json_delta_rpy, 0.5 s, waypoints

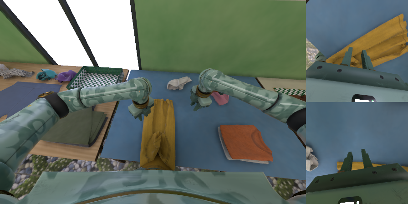R 457 -235 880, 3 -1 -100, -98 -22 -2, 28. L 388 52 889, -1 1 -100, 66 -75 -1, 28. Base. Head 0 54. Camera 137 0 1369, 58 0 -81, 0 -100 0

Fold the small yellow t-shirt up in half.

{"right": {"position": {"x": 0.1, "y": -0.2, "z": -0.2}}, "left": {"position": {"x": 0.2, "y": -0.2, "z": -0.1}}, "base": {"forward": 0.7, "left": 11.2, "turn_left": -5.4}}
